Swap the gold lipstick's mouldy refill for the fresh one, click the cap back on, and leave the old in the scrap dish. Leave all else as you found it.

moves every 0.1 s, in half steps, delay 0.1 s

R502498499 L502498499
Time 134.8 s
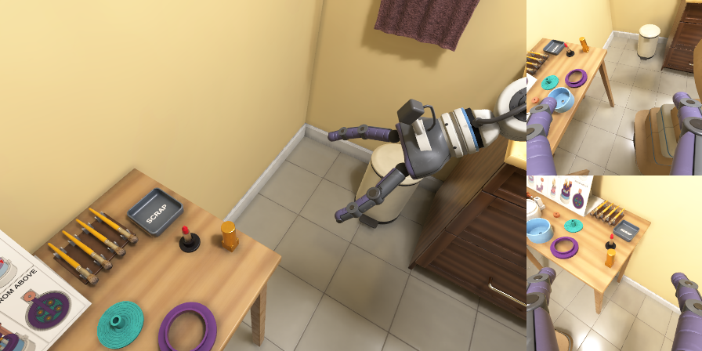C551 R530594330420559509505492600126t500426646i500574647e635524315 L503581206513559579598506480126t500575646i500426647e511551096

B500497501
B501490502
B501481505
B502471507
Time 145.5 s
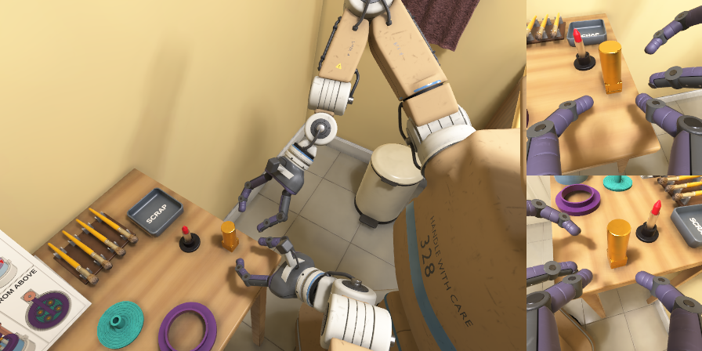C551 R495649344440562449436501577048t500468646i500532646e553566417 L496652323436548560568500573047t500532646i500469647e523603228

L502500499
R501496497 L500498500
R487498487501500502500e480504491 L488510512
R470500474e461508479 L469522526
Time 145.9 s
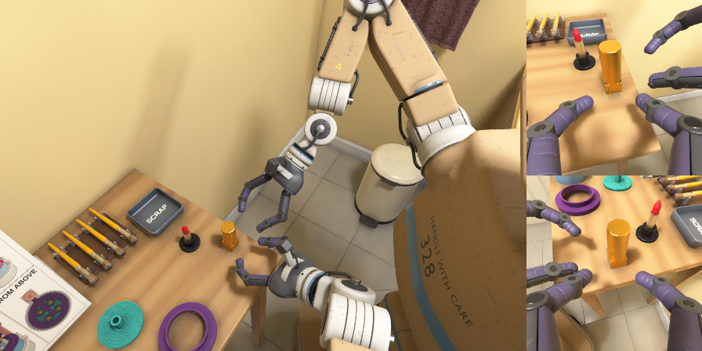C551 R495649344440562450436501577048t500468646i500532646e553566417 L495653324436549560568500573047t500532646i500469647e523603229

R460502469501500502500e455512473 L458530535
R460498469e459514476 L456530536
R466498472501500502500e465516482 L463526532
R476496477e473512483 L472518524
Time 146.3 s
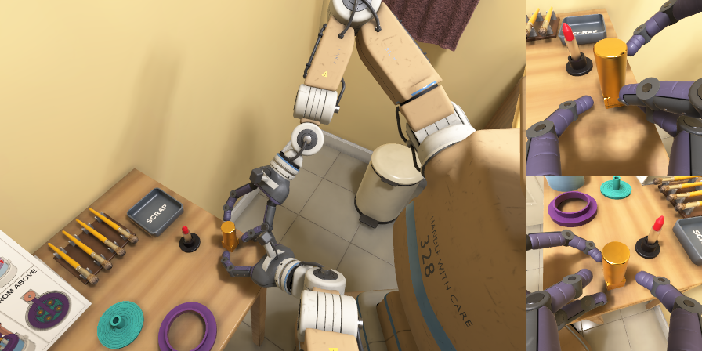C551 R486650337439562450436500577048t500468646i500532646e545567412 L487660331436549560568500573047t500532646i500469647e523607233

R489498486 L486510511
L495502503
R501496497 L502498499
hold
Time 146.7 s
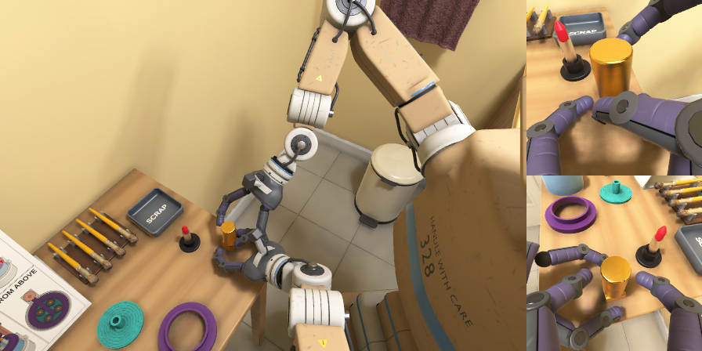C551 R484650335439562450436499577048t500468646i500532646e542568410 L483662334436549560568500573047t500532646i500469647e524609237

hold
hold
hold
R503498498 L501498497
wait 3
Rt500504500i500494499 L503496498t500499500i500502500
Rt500517496i500475493e498512508 Lt500489498i500517496
Rt500504500i500495500 Lt500496500i500505500
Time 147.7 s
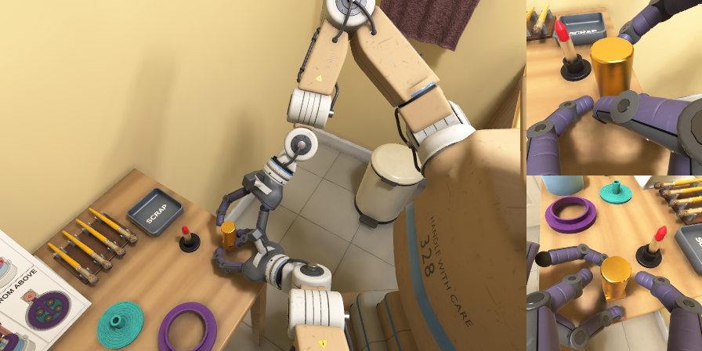C551 R484650335439562450436499577046t500468646i500531646e542568410 L483662334436549560568500573047t500532646i500469647e524609236

Rt500503501i500498502 L502496499t500496500i500504500
Rt500509498i500488497 Lt500497501i500502502
Rt500530487i500459478
Rt500543473i500445454 Lt500496500i500504500
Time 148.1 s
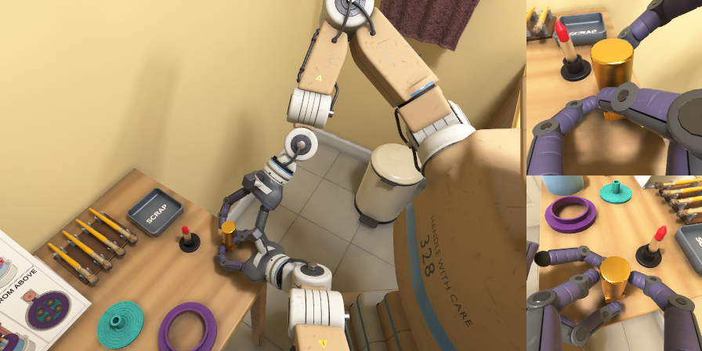C551 R484650335439562450436499577027t500477645i500521646e542570411 L483662334436548560568500573032t500525646i500477646e524608236

Rt500543471i500445452 Lt500495500i500506500
Rt500543470i500445452 Lt500500501
Lt500483493i500526488
Rt500542472 Lt500465480i500547467
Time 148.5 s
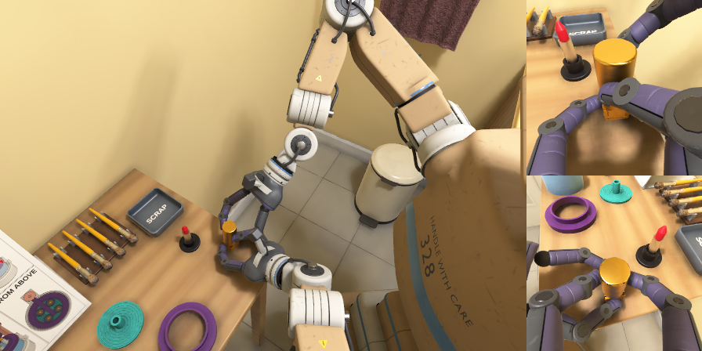C551 R484650335439562450436499577022t500480644i500519645e542570411 L483662334436548560568500573026t500522647i500480647e524608236

Ri500444451 Lt500454466i500556446
R502494499 L503502498t500455468i500556448
R502490499e502508508 L503506498i500556447
R502486499e505508511 L503506498
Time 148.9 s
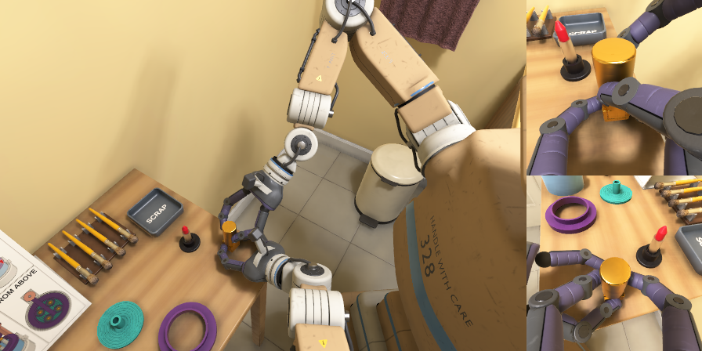C551 R484650335439562450436500577022t500480644i500519645e542570411 L483662334436548560568500573021t500519645i500482646e524609237

R502480499e506506510 L502508496
R502472499e511494507 L502508496
R503478501
hold
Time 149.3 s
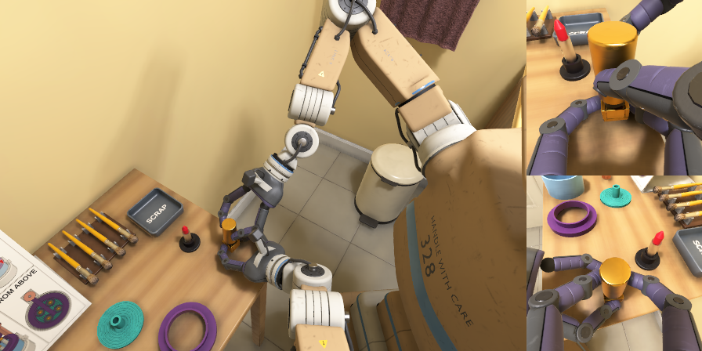C551 R484647335439561450436499577022t500481644i500519645e543570413 L484662334436548560568500573020t500519644i500482646e524609237

R503494498
hold
hold
R501488497500492500500t500540474i500446455
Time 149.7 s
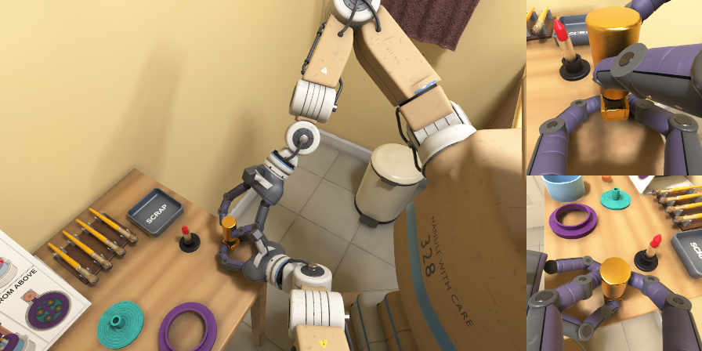C551 R484646335439562450436499577022t500481644i500519645e544569413 L484662334436548560568499573020t500519644i500482646e524609237

R500476500500484500500t500536479i500450463
R500458500500482500500t500531484i500455471
R496448498500486500500t500526488i500461478
R475458490500490500500t500521492i500467484
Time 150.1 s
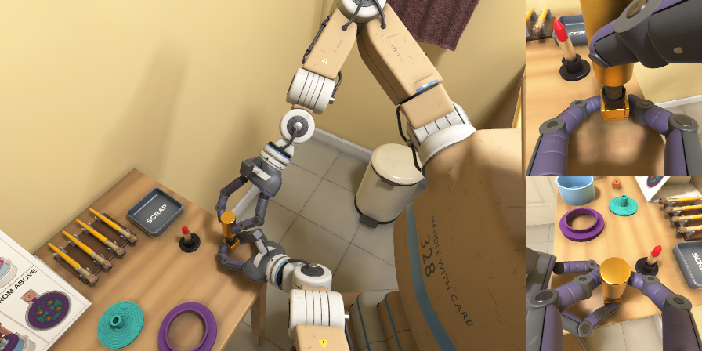C551 R484640335444562444429499570022t500480644i500519645e548569415 L484662334436548560568500573020t500519644i500482646e524609237

R449476482500494500500t500520492i500470486
R423504474t500519493i500472487
R410526468t500519493i500474488
R406544466t500518493i500475489
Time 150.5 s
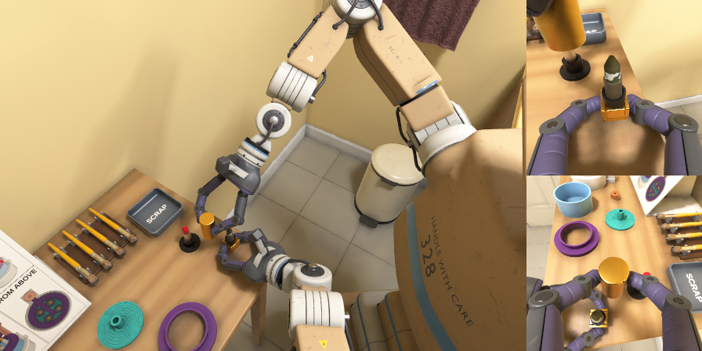C551 R471638331447562442426500568023t500479645i500519645e544567411 L484662334436548560568499573020t500519644i500482646e524609237

R416554470t500517494i500476490
R438560479
R458564486e456560478
R481552493i500477491e472552493 Lt500457471i500557447
